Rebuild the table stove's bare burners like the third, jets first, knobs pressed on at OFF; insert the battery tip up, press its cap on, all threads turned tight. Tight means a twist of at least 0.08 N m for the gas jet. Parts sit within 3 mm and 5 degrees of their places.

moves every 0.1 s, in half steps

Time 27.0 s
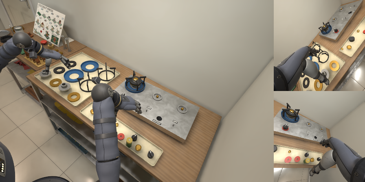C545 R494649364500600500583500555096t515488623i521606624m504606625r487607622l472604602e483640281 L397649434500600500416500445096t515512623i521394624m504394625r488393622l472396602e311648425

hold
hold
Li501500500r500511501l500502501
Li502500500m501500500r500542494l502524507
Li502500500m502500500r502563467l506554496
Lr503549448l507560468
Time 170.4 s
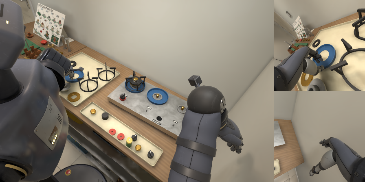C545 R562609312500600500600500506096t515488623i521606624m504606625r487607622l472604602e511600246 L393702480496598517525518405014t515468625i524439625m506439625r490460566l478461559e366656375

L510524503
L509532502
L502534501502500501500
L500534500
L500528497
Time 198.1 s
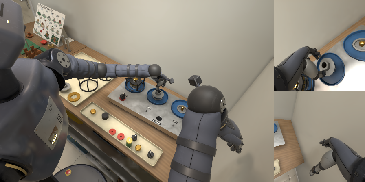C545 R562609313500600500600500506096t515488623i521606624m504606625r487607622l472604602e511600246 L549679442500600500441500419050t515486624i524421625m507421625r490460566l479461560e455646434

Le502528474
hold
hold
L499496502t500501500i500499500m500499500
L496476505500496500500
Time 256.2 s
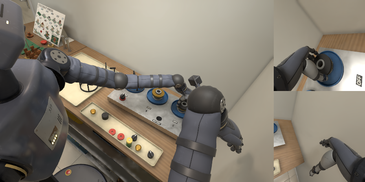C545 R562609313500600500600500506096t515488623i521606624m504606625r487607622l472604602e511601246 L588687417500600500403500475056t516501625i515406625m506455563r490457556l478458551e484642410

L500502500t500488501i500512501
Lt500496501i500504501
Lt500501500i500499500
Lt500502500i500498500
Lt500503500i500497500
Lt500504500i500496500
Lt500506499i500493499m500501505r500502504l501502502
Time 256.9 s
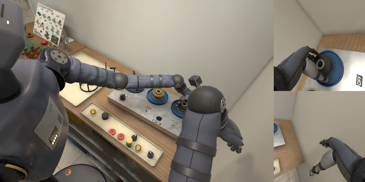C545 R562609313500600500600500506096t515488623i521606624m504606625r487607622l472604602e511601246 L588687417500600500403500475064t515507624i515401625m506455563r490457556l478458551e484642410

Lt500504499m500502507l501502505
Lm500502507r500502507l501502505
Lm500500506r500500504l500501502
Lm500499504r500500502l500500502
Lr500500502l500500502
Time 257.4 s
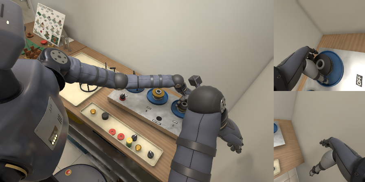C545 R562609313500600500600500506096t515488623i521606624m504606625r487607622l472604602e511601246 L588687417500600500403500475069t515510624i515396624m506456573r490459563l478461557e484642410

Lm500500501
Lm500500501r500500502l500500502
Lr500500502
hold
Ll501500501
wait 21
L497472500t500501500
L492444504500498500500
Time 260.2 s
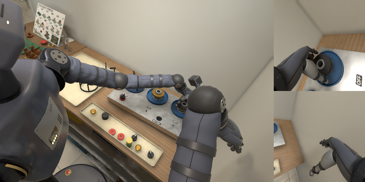C545 R562609313500600500600500506096t515488623i521606624m504606625r487607622l472604602e511601246 L588685417500600500403500475069t515510624i515396624m506456574r490459566l479461560e484642411

L465432519500490500500
L432436536499480502500
L408450550499472502500
L398466557500470500500
L392480558500472500500e416518559
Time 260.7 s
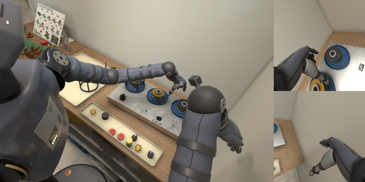C545 R562609313500600500600500506096t515488623i521606624m504606625r487607622l472604602e511601246 L569670428501600500410501457070t515511624i515396624m506456574r490459566l479461560e470646423

L390486557499474502500
L390492557499474502500
L391494560500474503500
L391496560500474503500
L391500560499474502500
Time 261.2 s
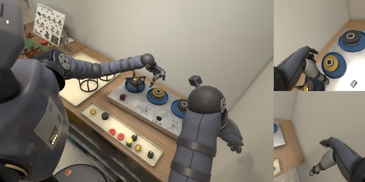C545 R562609313500600500600500506096t515488623i521606624m504606625r487607622l472604602e511600246 L540667444501600500423501436070t515511624i515396624m506456574r490459566l479461560e445648436

L389502559499474502500
L389502559499476502500
L391504560500476503500
L391506560500476503500
L390508561502476501500
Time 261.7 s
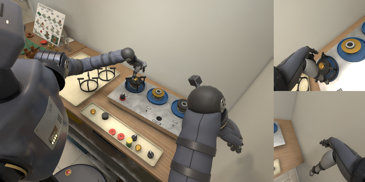C545 R562609313500600500600500506096t515488623i521606624m504606625r487607622l472604602e511600246 L510668460501600500440500420070t515511624i515396624m506456574r490459566l479461560e419648440

L390510561500476500500
L391510560499476502500
L389512559500474503500
L388514560502474501500
L390514561502476501500
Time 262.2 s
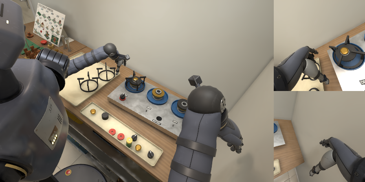C545 R562609313500600500600500506096t515488623i521606624m504606625r487607622l472604602e511600246 L480670476501600500459500409070t515511624i515396624m506456574r490459566l479461560e398652431

L391514560500476503500e443502466
L392516558500476503500e447498467
L390516557500476500500e454500467
L390516557500478500500
L393518557502478501500
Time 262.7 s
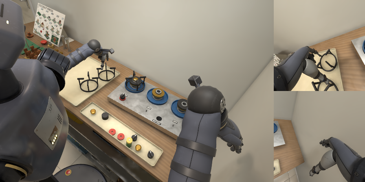C545 R562609313500600500600500506096t515488623i521606624m504606625r487607622l472604602e511601246 L450675492501600499480500402070t515511624i515396624m506456574r490459566l479461560e384652422

L395520558502476501500
L395520558502476501500
L393522557502476501500
L394524555502476501500e484490495
L394524555500476500500e486486502
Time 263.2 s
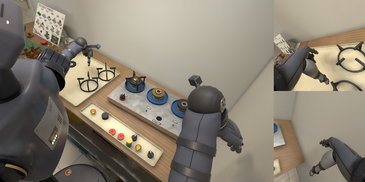C545 R562609313500600500600500506096t515488623i521606624m504606625r487607622l472604602e511600246 L421681508500600500503500400070t515511624i515396624m506456574r490459566l479461560e379651418

L394526555500476500500
L396530556502476501500
L399532556502476501500
L400536554502476501500
L400542554502474501500
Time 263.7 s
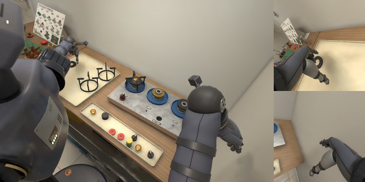C545 R562609313500600500600500506096t515488623i521606624m504606625r487607622l472604602e511600246 L392689524501600500526500403070t515511624i515396624m506456574r490459566l479461560e379648422

L406548554502474501500
L420554545502478501500
L438558535502484501500
L464552520
L488540509
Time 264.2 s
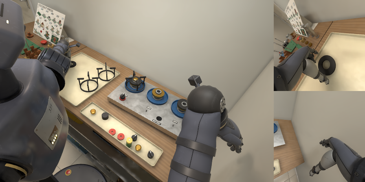C545 R562609313500600500600500506096t515488623i521606624m504606625r487607622l472604602e511600246 L372704535501600500542499409070t515511624i515396624m506456574r490459566l479461560e386643433

L498522503502498501500
hold
hold
hold
hold
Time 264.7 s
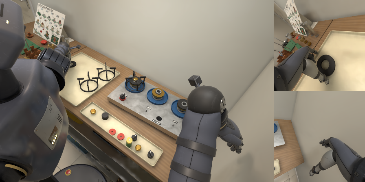C545 R562609313500600500600500506096t515488623i521606624m504606625r487607622l472604602e511600246 L372707535500600500542500409070t515511624i515396624m506456574r490459566l479461560e388643434

L506512502499502502500
L512524504
L510528503
L504526501
L500516500
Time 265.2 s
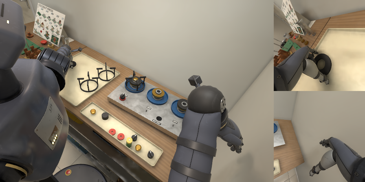C545 R562609313500600500600500506096t515488623i521606624m504606625r487607622l472604602e511600246 L374713536500600500542500409070t515511624i515396624m506456574r490459566l479461560e392642436

L500504500
hold
hold
Lt500496501i500508501
Lt500495501i500509501
Li500508501
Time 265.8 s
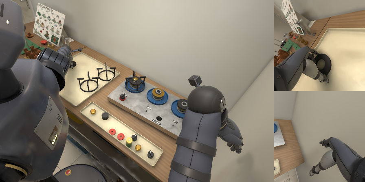C545 R562609313500600500600500506096t515488623i521606624m504606625r487607622l472604602e511600246 L374713536500600500542500409063t515507624i515403625m506456574r490459566l479461560e392642437

Lt500494500i500507500
Li500501500
Lt499495500
Lt500495501i501507501
Lt500491502i501514502m500500497r500500497l500500498
Lt500486502i501519501
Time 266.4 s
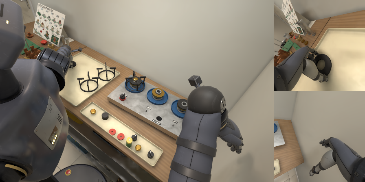C545 R562609312500600500600500506096t515488623i521606624m504606625r487607622l472604602e511600246 L374713536500600500542500409058t515504625i515406625m506456573r490459564l479461558e392642437

Lm500500497r500500497l501500497
Lt501485502m500500497r500500497
Lm500500497r500500497l501499497
Lm500500497r500500497
L501500498
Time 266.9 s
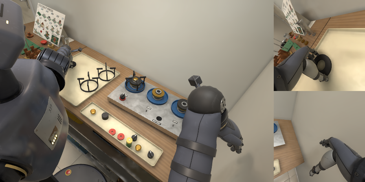C545 R562609312500600500600500506096t515488623i521606624m504606625r487607622l472604602e511600246 L374713536500600500542500409057t515504625i515407625m506456568r490459560l479460554e392642437

L504482498m500500497r500499497l500500498
L512460494500504500500
L537442481500514500500m500500497r500499497l500500498
L562436465500522500500
L580440455500526500500
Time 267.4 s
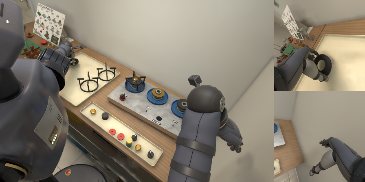C545 R562609313500600500600500506096t515488623i521606624m504606625r487607622l472604602e511600246 L383701530499600500531500405057t516504625i515407625m506456564r490458557l479460552e385647428

L591450451500528500500m500499498r499499499l500499499
L593456451498528499500e477514465
L593460451498526499500e482508474
L596464450498526499500e490508480
L596464450500526497500
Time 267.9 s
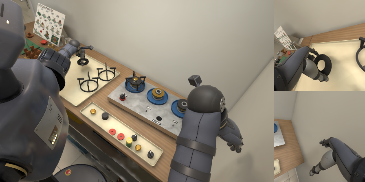C545 R562609313500600500600500506096t515488623i521606624m504606625r487607622l472604602e511600246 L409690516499600500506500400058t516504625i515408625m506455562r490458556l478459551e379651419

L597466449498526499500
L597468449500526500500
L597470449500524500500
L597472449498524499500
L599472450498524499500
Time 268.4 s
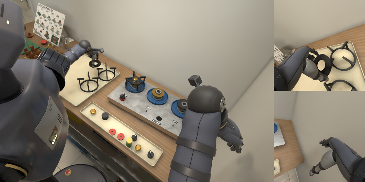C545 R562609313500600500600500506096t515488623i521606624m504606625r487607622l472604602e511601246 L436682502499600500483500401058t516504625i515408625m506455562r490458556l478459551e381653418

L597474449498524499500e517498518
L597476449498524499500e519496522
L597476449498524499500e524498524
L597478449500524500500e531498529
L597478449500524500500e534496531
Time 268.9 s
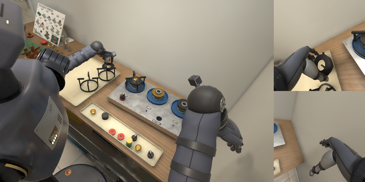C545 R562609313500600500600500506096t515488623i521606624m504606625r487607622l472604602e511600246 L463676488499600501461500408058t516504625i515408625m506455562r490458556l478459551e387653424

L599480447498524499500e540494533
L599480447498524499500e544494534
L599482447500524497500e548492537
L599484447500524497500
L597486449500524500500
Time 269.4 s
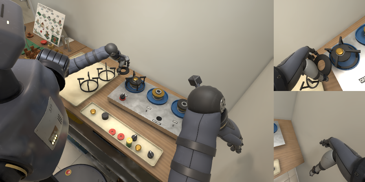C545 R562609313500600500600500506096t515488623i521606624m504606625r487607622l472604602e511601246 L490671473500600500441500419058t516504625i515408625m506455562r490458556l478459551e400651434

L597486449500524500500
L599488447498524499500
L599490447498524499500
L599494447498526499500
L599498447500526497500
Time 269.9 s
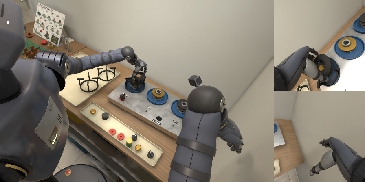C545 R562609313500600500600500506096t515488623i521606624m504606625r487607622l472604602e511601246 L518669458499600500424499436058t516504625i515408625m506455562r490458556l478459551e420646442

L600502446500526497500
L600506446500526497500
L596516448498526499500
L591526451498526499500
L573538461500522497500
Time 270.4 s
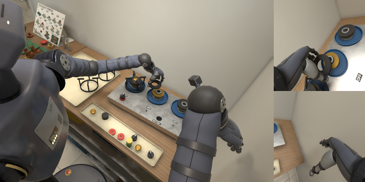C545 R563609313500600500600500506096t515488623i521606624m504606625r487607622l472604602e511601246 L543674445499600500410499456058t516504625i515408625m506455562r490458556l478459551e442647439

L550546471500514497500
L525544484
L508534493
L500520497
hold
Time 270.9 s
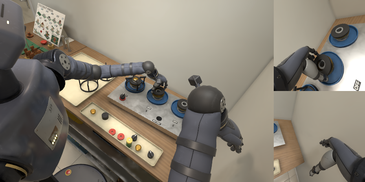C545 R562609313500600500600500506096t515488623i521606624m504606625r487607622l472604602e511601246 L548683442500600500409500459058t516504625i515408625m506455562r490458556l478459551e447650434

hold
hold
hold
hold
L504500501500502500500
L509504502
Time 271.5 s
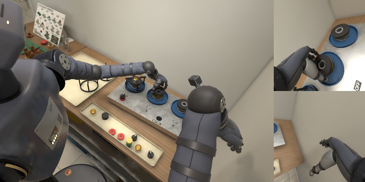C545 R562609313500600500600500506096t515488623i521606624m504606625r487607622l472604602e511601246 L549683442500600500408500460058t516504625i515408625m506455562r490458556l478459551e447650434

L507510500
L503516500
L500516500
L498508499
L498502499
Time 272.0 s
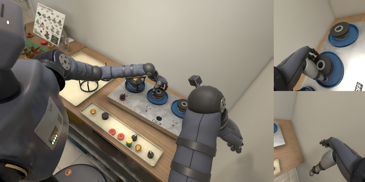C545 R562609313500600500600500506096t515488623i521606624m504606625r487607622l472604602e511601246 L550687442500600500408500460058t516504625i515408625m506455562r490458556l478459551e448651433

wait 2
L500502500t500492501i500507501
Lt500499500i500500501
Lt500502500i500499500
Lt500503500i500498500
Lt500503500i500497500
Lt500504499i500491499m500501503r500501502l500501502
Lm500501507r501503503l501502503
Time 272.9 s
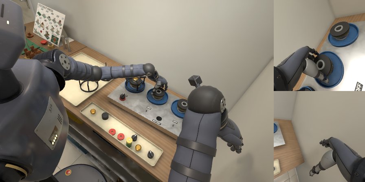C545 R562609313500600500600500506096t515488623i521606624m504606625r487607622l472604602e511601246 L550687442500600500408500460066t516509624i515400625m506456563r490458556l478459552e448651433

Lt499501500m500502507r500501506l500501505
Lm500500506r500501504
Lm500500505l500500502
Lr500500502l501500502
Lt500501500r500500502
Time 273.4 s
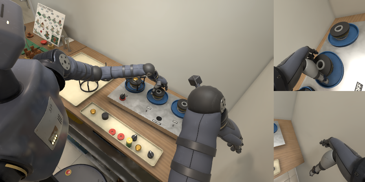C545 R562609313500600500600500506096t515488623i521606624m504606625r487607622l472604602e511601246 L550687442500600500408500460068t515509624i515396624m506457573r490460563l479461557e448651433

Lm500500501r500500502
Lr500500502l500500502
Lr500500502
L500490500
L500472500r500500501
L500462500
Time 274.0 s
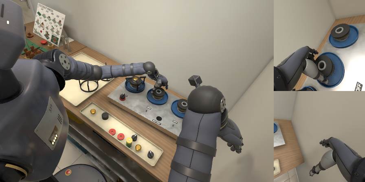C545 R562609313500600500600500506096t515488623i521606624m504606625r487607622l472604602e511601246 L550684442500600500408500460069t515510624i515396624m506457574r490460566l478461559e448651434

L498464499
L498476499
L500488500
hold
hold
hold
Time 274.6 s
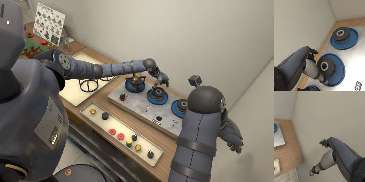C545 R562609313500600500600500506096t515488623i521606624m504606625r487607622l472604602e511601246 L550679442500600500408500460069t515510624i515396624m506457574r490460566l478461559e449649435

Li501500500m500500501
Li503499500m499499512
Lt500501500i505498500m498485535
Lt500502500i507497500m499462546
Lm501443535
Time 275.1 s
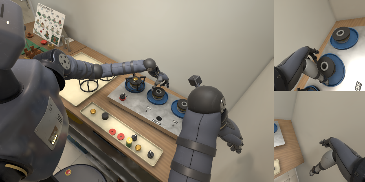C545 R562609313500600500600500506096t515488623i521606624m504606625r487607622l472604602e511601246 L550679442500600500408500460083t515511623i522396625m505432619r490460566l478461559e449649435

Lm502460515
Lm501473502
Li501498499m500489499
hold
hold
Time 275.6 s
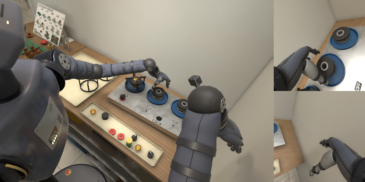C545 R562609313500600500600500506096t515488623i521606624m504606625r487607622l472604602e511601246 L550679442500600500408500460096t515512623i523398626m506394625r490460566l478461559e449649435

L498488499500508500500t500489502i500504500m500505500
L494476498500518500500t500483502i500509500m500512500
L485478496500536500500t500484501m500512500
L476490494500552500500t500489500i500505498m500512500
L472494494500558500500t500489500i500507499m500512500
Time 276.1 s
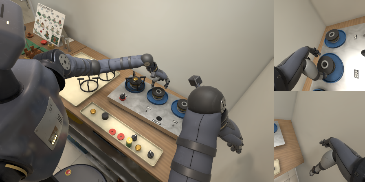C545 R562609312500600500600500506096t515488623i521606624m504606625r487607622l472604602e511601246 L546675441500600500400500491068t515492625i523409626m506410625r490460566l478461559e445645439

L469498494500560500500t500493500i500510500m500512500
L466498492498560499500t500495500i500512500m500511500
L462500491498560499500t500497500i500504500m500505500
L456502489500560500500i500504500m500503500
L453502486499560502500t500501500i500501500
